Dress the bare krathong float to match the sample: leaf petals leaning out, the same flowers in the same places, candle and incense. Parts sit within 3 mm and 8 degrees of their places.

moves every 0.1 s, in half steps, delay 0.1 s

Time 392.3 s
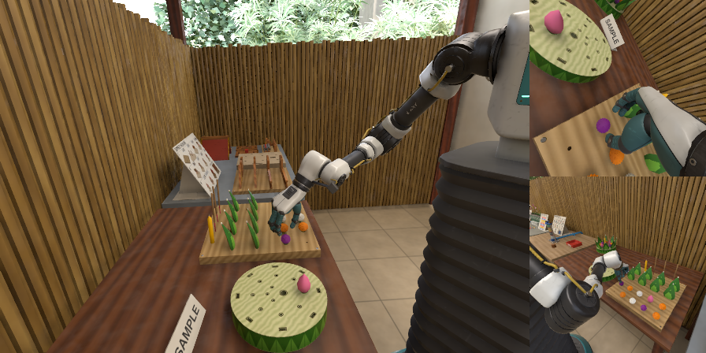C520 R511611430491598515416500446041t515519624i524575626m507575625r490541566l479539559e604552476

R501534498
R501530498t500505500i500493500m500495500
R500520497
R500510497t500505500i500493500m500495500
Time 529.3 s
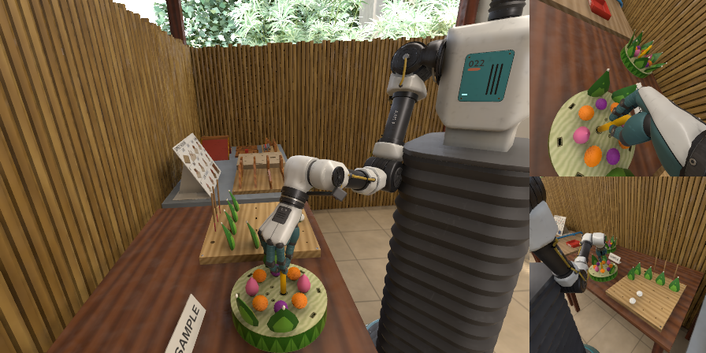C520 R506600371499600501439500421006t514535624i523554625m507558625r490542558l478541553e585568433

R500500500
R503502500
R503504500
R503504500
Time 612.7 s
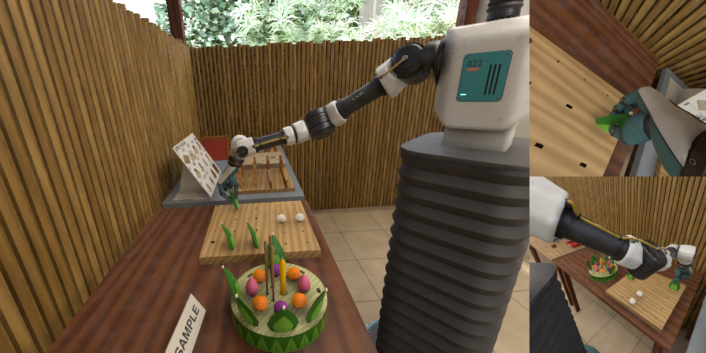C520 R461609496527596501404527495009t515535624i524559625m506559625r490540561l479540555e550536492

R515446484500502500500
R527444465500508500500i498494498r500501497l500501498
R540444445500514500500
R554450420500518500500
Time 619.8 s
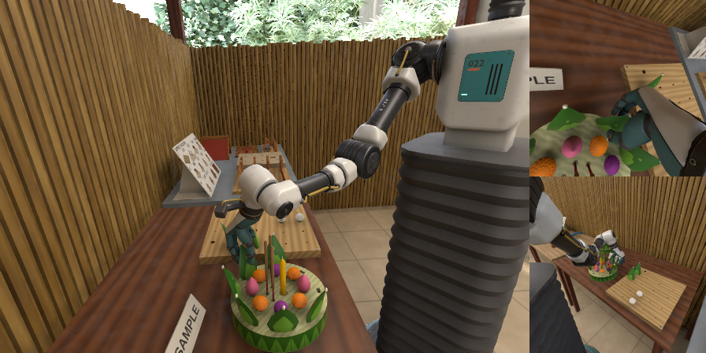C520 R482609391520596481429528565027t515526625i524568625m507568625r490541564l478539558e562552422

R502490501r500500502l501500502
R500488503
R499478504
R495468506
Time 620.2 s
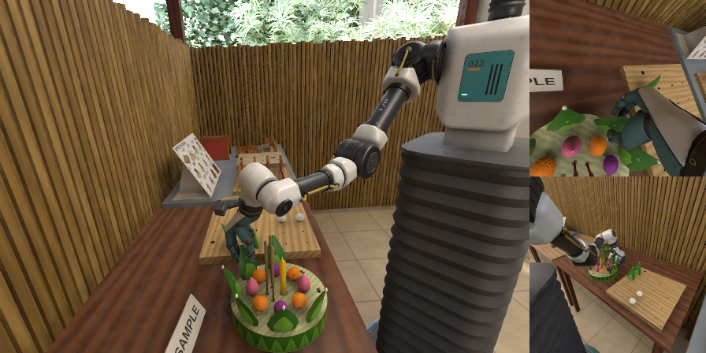C520 R482606391520596481429527565026t515526625i524568625m507568625r490541566l479539559e562552422

R494458508
R493454510
R492452514
R491450521501500498500
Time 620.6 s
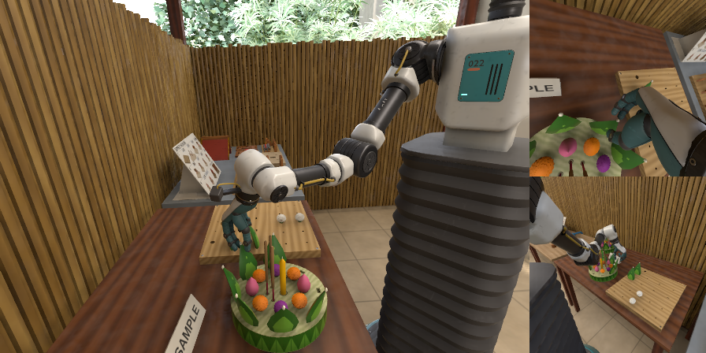C520 R480598393520596481429527565026t515526625i524568625m507568625r490541566l479539559e560551424

R491446538
R490444563503500500500
R493450588504498498500
R494458606505498496500
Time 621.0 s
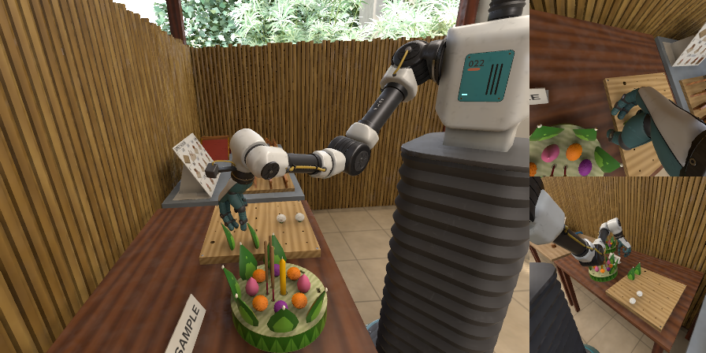C520 R477587406521596483429527565026t515526625i524567625m507568625r490541566l479539559e557552432

R495466615505500496500
R497476619505500496500
R498482620505498496500
R501488620505498496500
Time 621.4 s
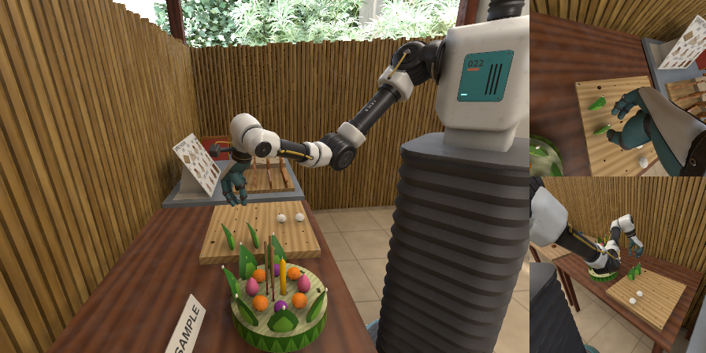C520 R476583432523596487429526566026t515526625i524567625m507568625r490541566l479539559e553553454

R500494614505500496500
R501498604505500496500
R500504588504500498500
R502508570
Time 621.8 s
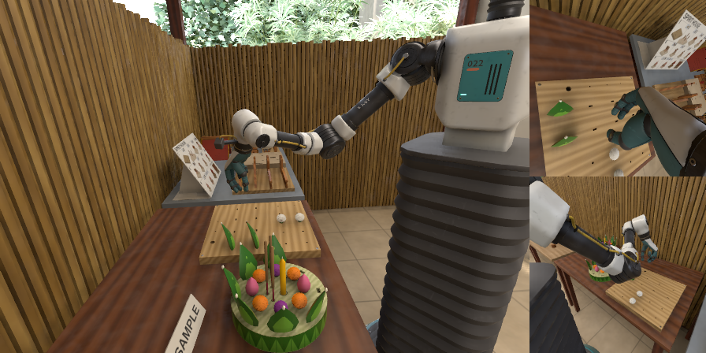C520 R476583454526596490430526567026t515526625i524567625m507568625r490541566l479539559e553549477

R502512550503500500500
R502514534
R503512520501500498500
R503508510
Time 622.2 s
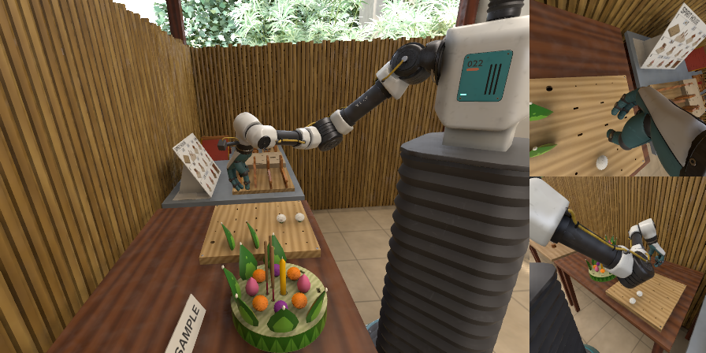C520 R476586463526596491430525567026t515526625i524567625m507568625r490541566l479539559e554546485

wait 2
R501496498
hold
B500500501
B497499507
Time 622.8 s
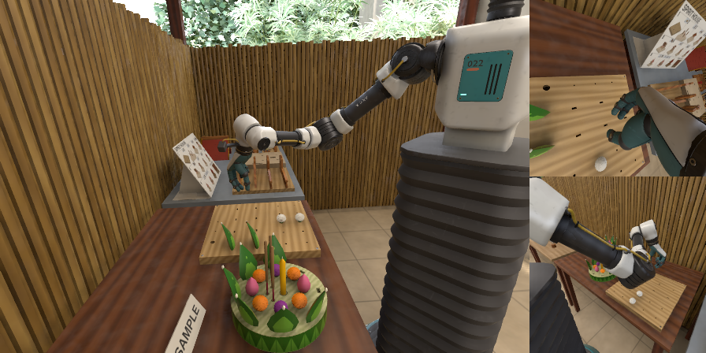C520 R476587463527596491430525567026t515526625i524567625m507568625r490541566l479539559e554546485

B492497519
B486495532
B481493544
B477491555
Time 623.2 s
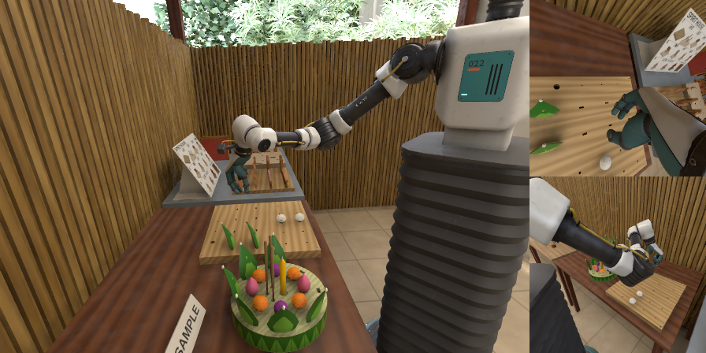C520 R475587455527596493425525562026t515526625i524567625m507568625r490541566l479539559e551546483

B474490563
B471489570
B469488574
B469487575
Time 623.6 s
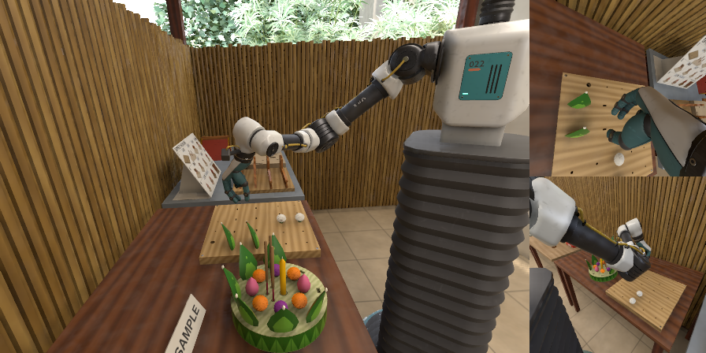C520 R478587434528596499415525546026t515526625i524567625m507568625r490541566l479539559e547546475

B470487573
B472489568
B475490561
B478491552
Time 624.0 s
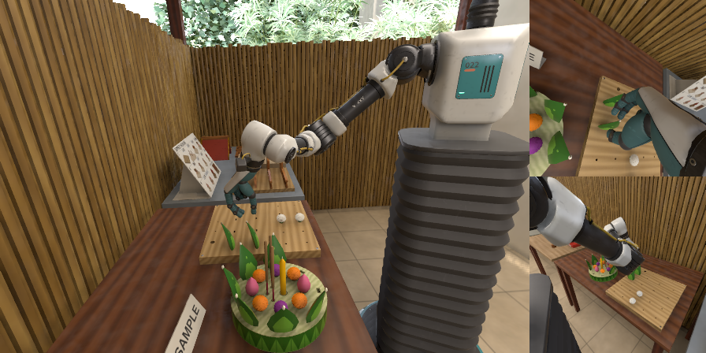C520 R484587411528596505407526526026t515526625i524567625m507568625r490541566l479539559e543546466

B483494541
B488496529
B493498516
hold
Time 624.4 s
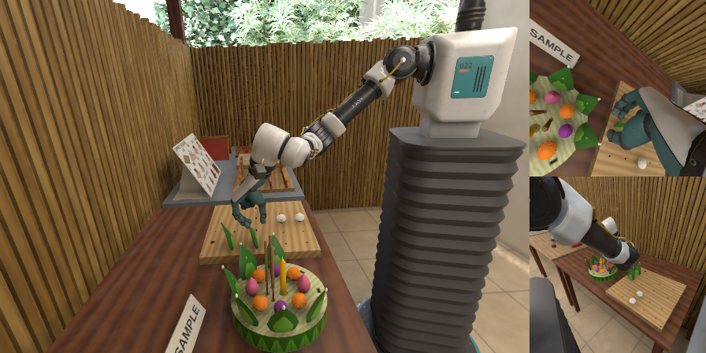C520 R490587400527596508405525516026t515526625i524567625m507568625r490541566l479539559e542546462

hold
hold
hold
hold
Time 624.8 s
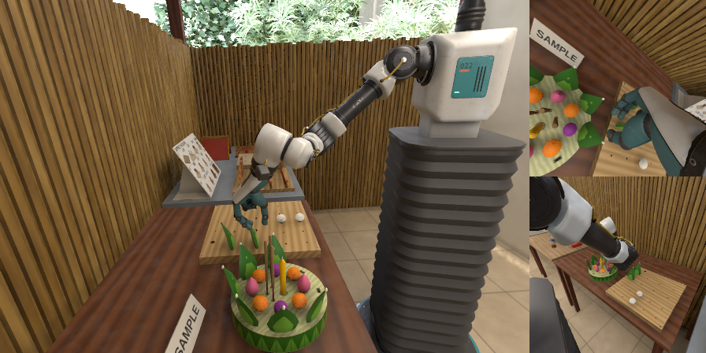C520 R490587400527596508405525516026t515526625i524567625m507568625r490541566l479539559e542546462

hold
hold
hold
R500496503
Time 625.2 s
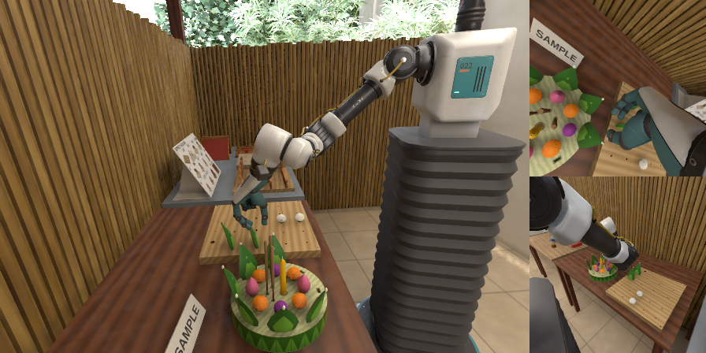C520 R490587400527596508405525516026t515526625i524567625m507568625r490541566l479539559e542546462

R497498510503498500500
R493500522506494499500
R487502533507490498500
R480504545510486497500
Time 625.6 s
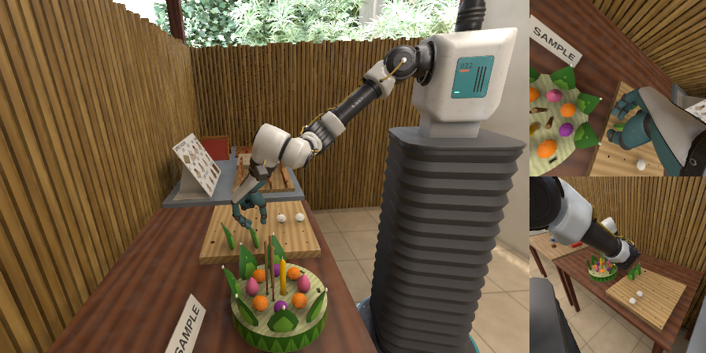C520 R489588403527596511404526513026t515526625i524567625m507568625r490541566l479539559e540544466

R475506559512484497500
R472510569514482498500
R469514572516480499500
R473518568516482499500
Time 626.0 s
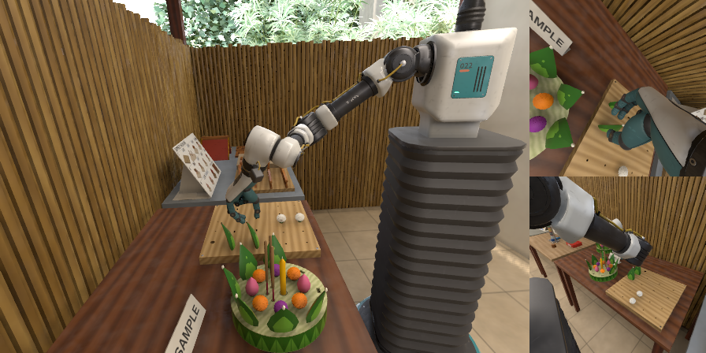C520 R483590417527593524404527504026t515526625i524567625m507568625r490541566l479539559e535536477

R480522558514484498500
R491526541510488500500
R498526526507492500500
R505520514
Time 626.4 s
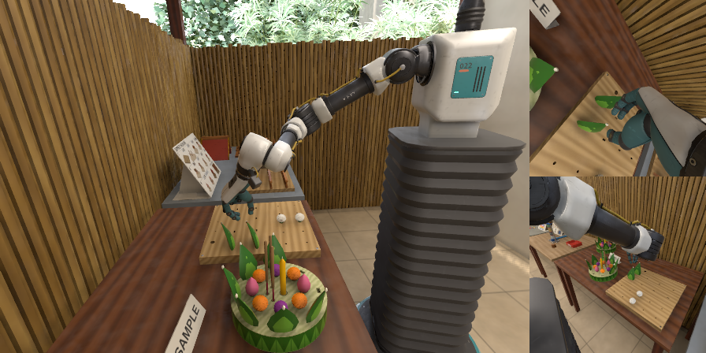C520 R479596428524591534404527496026t515526625i524567625m507568625r490541566l479539559e534534481

R506510505
R504504501
hold
hold
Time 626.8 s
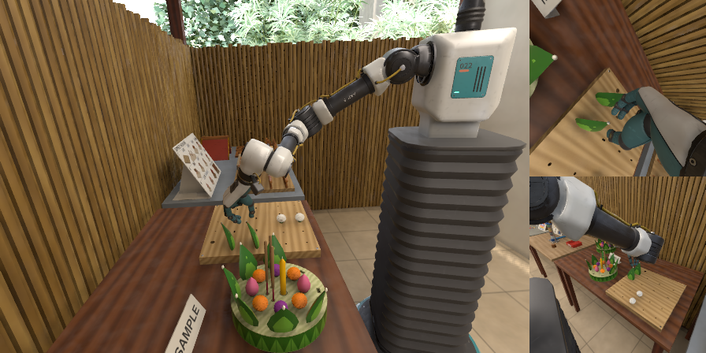C520 R479599429524590536404528495026t515526625i524567625m507568625r490541566l479539559e535535482

hold
hold
hold
R504496498
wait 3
R503502500
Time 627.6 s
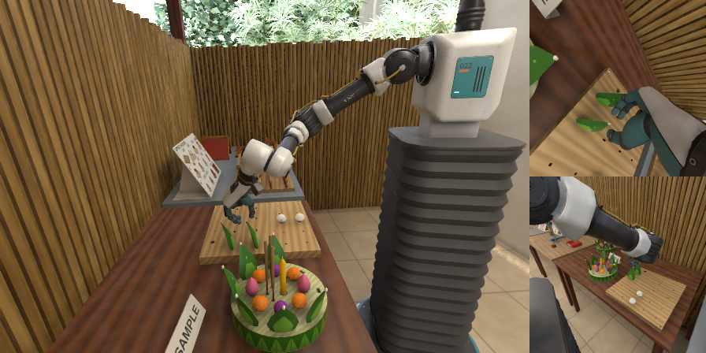C520 R479598429524590536404528495026t515526625i524567625m507568625r490541566l479539559e535535481

R506508499
R510520500
R514530501
R516538502
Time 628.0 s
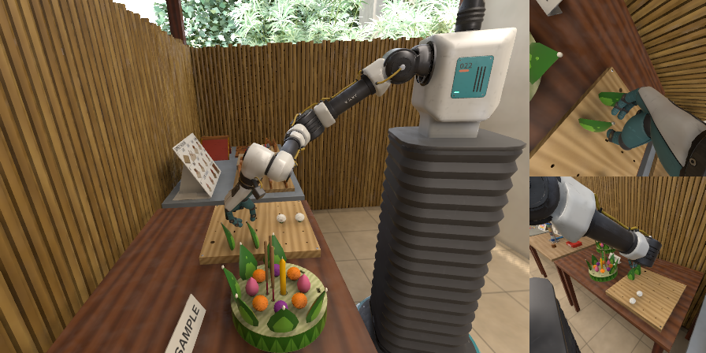C520 R481603429524590536404528495026t515526625i524567625m507568625r490541566l479539559e538539481

R517540501
R517538501
R513530500t500506500i500496500m500495500
R509520502
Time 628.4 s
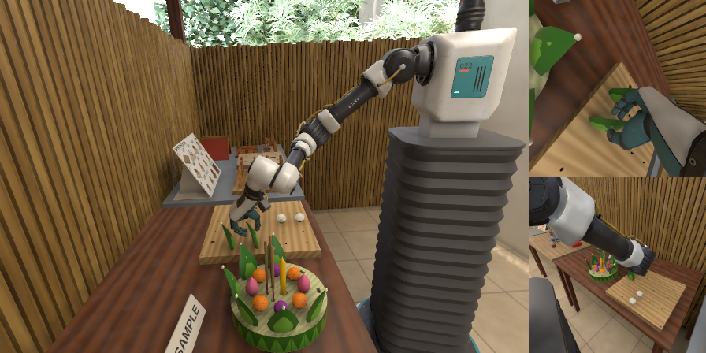C520 R484612429524590536404528495025t515527625i524567625m507567625r490541566l479539559e542545479

R507510500t500506500i500495500m500495500
Rt500506500i500495500m500495500
R503498500t500505500i500495500m500495500
Rt500506500i500495500m500495500
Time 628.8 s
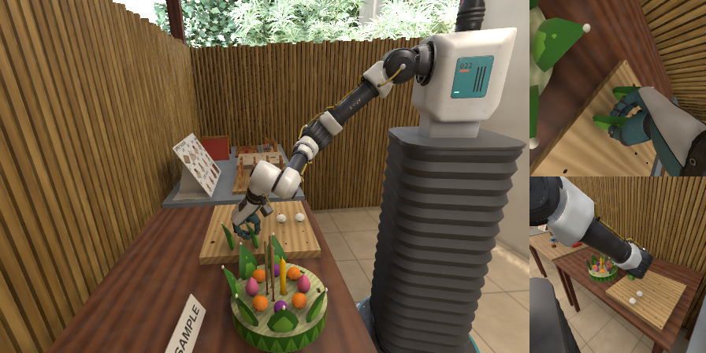C520 R484613429524590536404528495012t515534625i524561625m507560626r490541566l479539559e543547479

Rt500501499i500495500m500500499
Rt500506498i499499499m500498499
Rt501511496i499498498m499496498r500500497l500500498
Rt501515495i499497498m499494498
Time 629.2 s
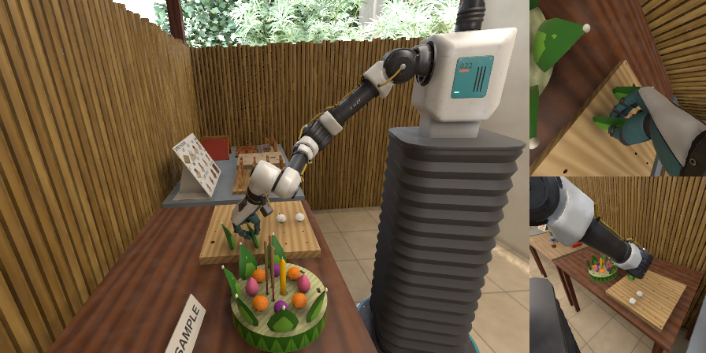C520 R484613429524590536404528495010t515535625i524560625m507560625r490541566l479539559e543547479

R503490500t501513496i499495499r500500497l501500497
R503484500i499494498r500500497
R500472500r500500497l501501498
R500464500500498500500l500500498
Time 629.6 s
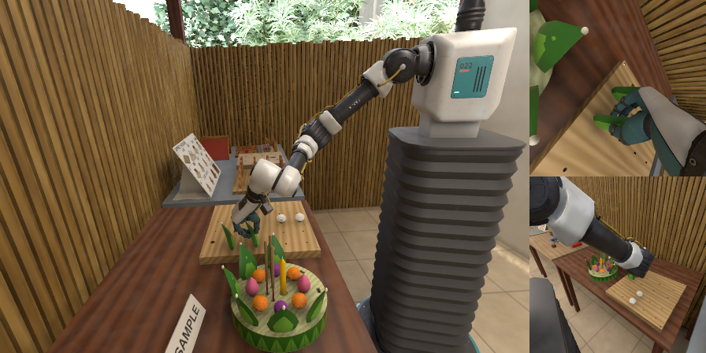C520 R484611429524590536404527495009t515536624i524560625m506560625r490541562l479540556e542545480

R501454496500494500500r500500497l500500498
R501448488501488498500
R498446476502474494500r500501497l500501498
R496448466503460492500
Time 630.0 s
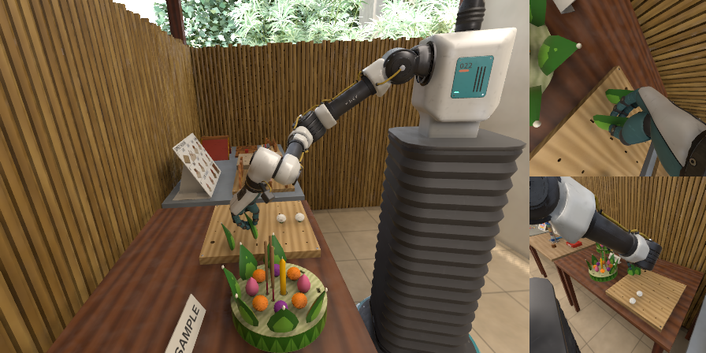C520 R484601427522590539405529485009t515536624i524560625m506560625r490541559l479540554e537538482

R494454455505448491500
R495458451507440490500r500501498l500501498
R498464450506438489500
R500466454505436491500
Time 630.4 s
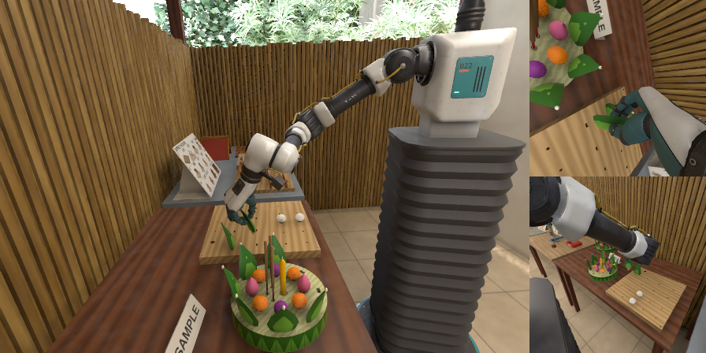C520 R482593417510587549422537450009t515536624i524560625m506560625r490542557l478541551e536537477

R502468458505434491500
R504470462503434490500
R504474465501436488500
R506474469501436488500
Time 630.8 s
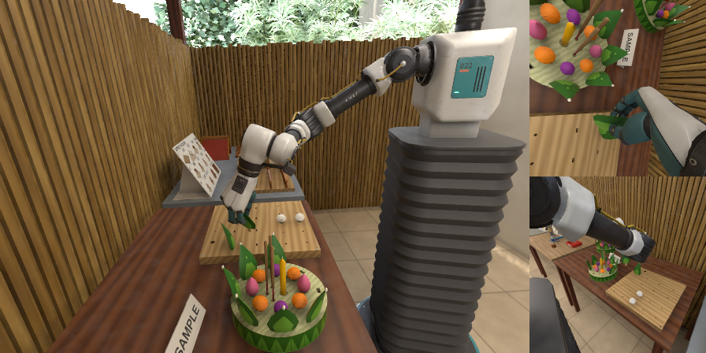C520 R481587409492585551456543421009t515536624i524560625m506560625r490542556l478542551e534535473

R508476470501434488500
R511476473500434490500
R512478474499436489500
R513478477499436489500
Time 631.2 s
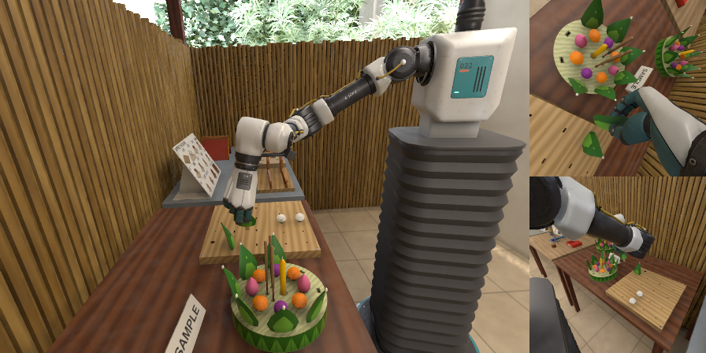C520 R482583403475587544502545411009t515536624i524560625m506560625r490542556l478542551e532533471

R516482479499436489500
R519482482499436489500
R521484483497434490500
R522484484496434492500
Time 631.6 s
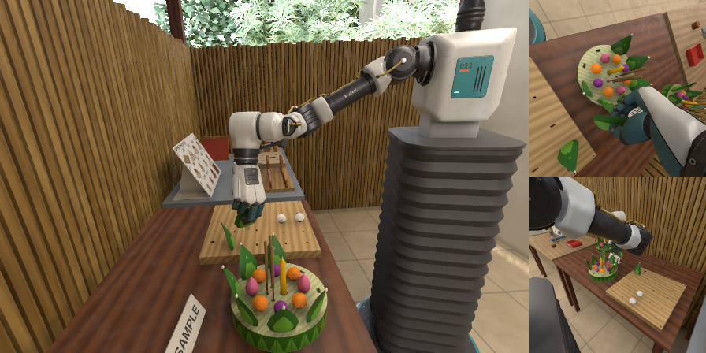C520 R485580398465589528546542422009t515536624i524560625m506560625r490542556l478542551e532531468

R523486487496436492500
R526488490496436492500
R530492490496436492500
R533492490495436494500
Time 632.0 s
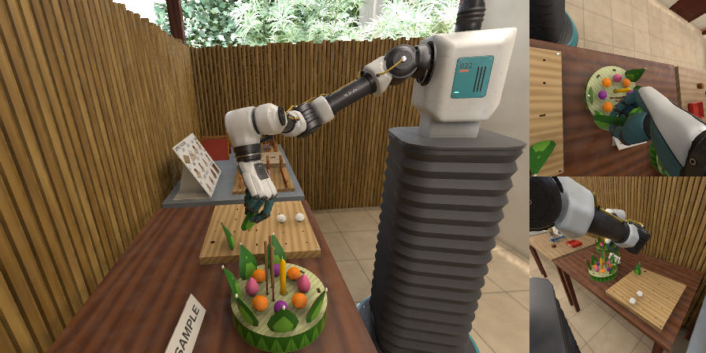C520 R490578394461592507579537452009t515536624i524560625m506560625r490542556l478542551e531531465

R536494492493434492500
R538496497493434492500
R540500498493436492500
R542502497492436494500t500511496m500493497r499501499
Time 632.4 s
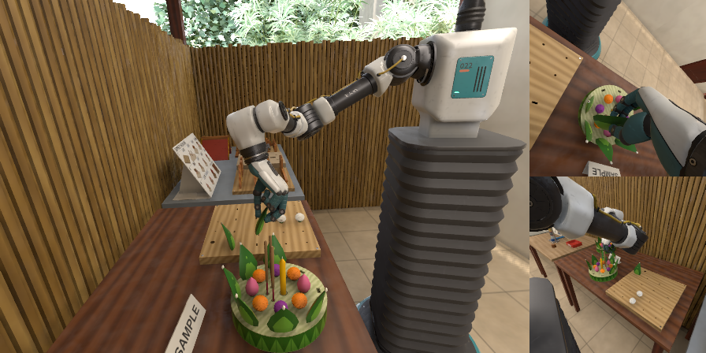C520 R498578392469594485595531493009t515536624i524560625m506560625r490542556l478542551e532532463

R547506501490436493500
R550510503490436493500
R552518505490436493500
R552528507492436494500
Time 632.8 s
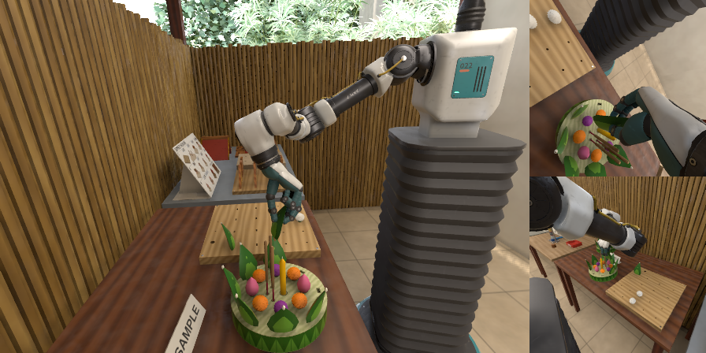C520 R508581391485593466589527536009t515535624i524559625m506559625r489543556l478542551e534535464

R552540507492440494500
R550550508492448494500
R540558508494460495500
R528558506495472496500
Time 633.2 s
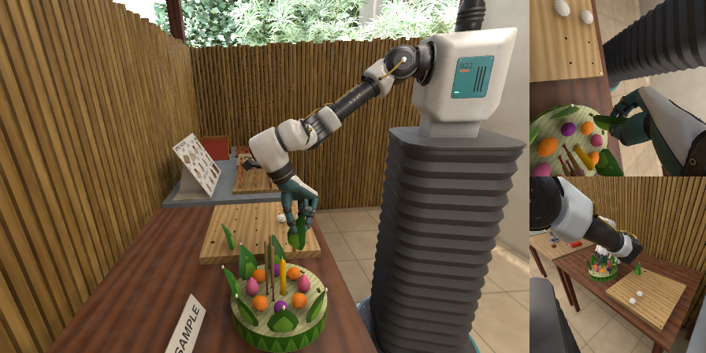C520 R519592393504591459570527566009t515535624i524559625m506559625r489543556l478542551e539543463

R518552503498484499500
R510542503500492500500
R504526501
R502514501
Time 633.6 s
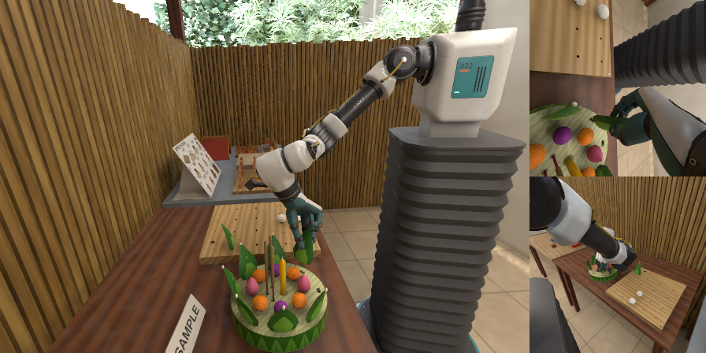C520 R521601393508591458565527571009t515535624i524559625m506559625r489543556l478542551e544548461

hold
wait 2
R502498501
R502500501
R502502501
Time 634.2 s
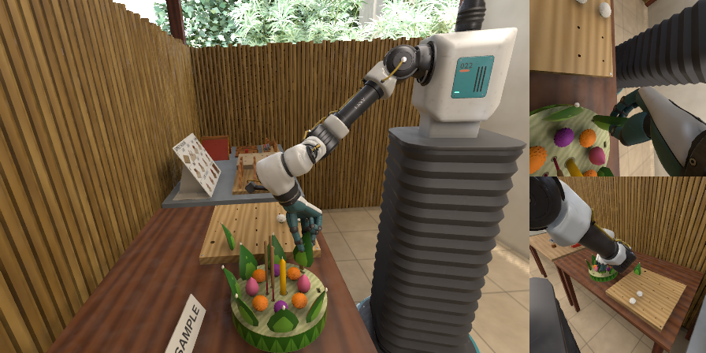C520 R521602393508591458565527571009t515535624i524559625m506559625r489543556l478542551e544548461

R503502500
R503502500
R503504500
R502504501
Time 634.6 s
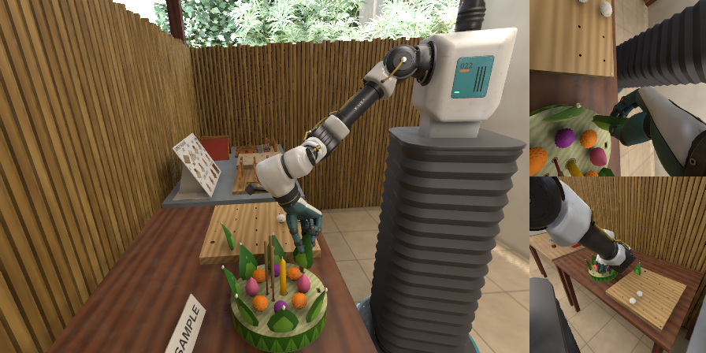C520 R521604393508591458565527571009t515535624i524559625m506559625r489543556l478542551e545549460

R502502501
R503502500
R503504500
R503504500
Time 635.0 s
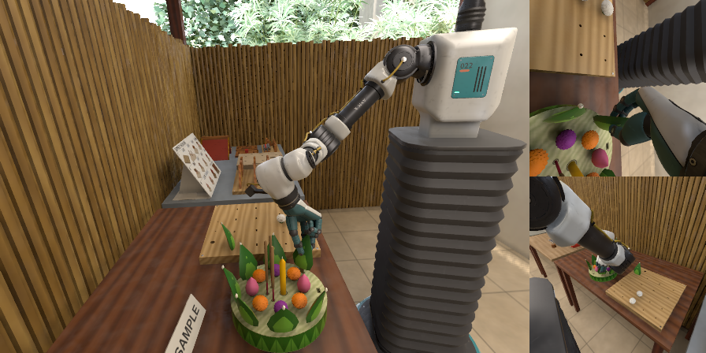C520 R521605393508591458565527571009t515535624i524559625m506559625r489543556l478542551e546550460

R502506501
R502508501
R502508501
R502506501
